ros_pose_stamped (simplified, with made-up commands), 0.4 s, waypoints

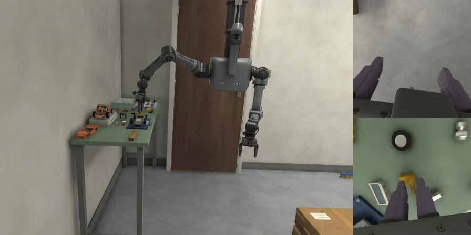R 155 -717 893, 10 -5 -99, -90 42 -11, 18. L 451 108 683, 0 0 -100, 0 -100 0, 94. Base. Camera 2021 -332 1325, -97 -4 -25, -6 100 5
right_pose: {position: {x: 0.1548, y: -0.7175, z: 0.8926}, orientation: {x: -0.535, y: 0.843, z: -0.048, w: 0.030}}
right_gripper: {position: 0.0177}
left_pose: {position: {x: 0.4507, y: 0.1077, z: 0.6829}, orientation: {x: -1.000, y: 0.000, z: 0.000, w: 0.000}}
left_gripper: {position: 0.0940}
base: {forward: 0.0000, left: 0.0000, turn_left: 0.000}

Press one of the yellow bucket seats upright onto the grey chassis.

right_pose: {position: {x: 0.1556, y: -0.7181, z: 0.8839}, orientation: {x: -0.534, y: 0.843, z: -0.049, w: 0.029}}
left_pose: {position: {x: 0.4504, y: 0.1079, z: 0.6827}, orientation: {x: -1.000, y: 0.000, z: 0.000, w: 0.000}}
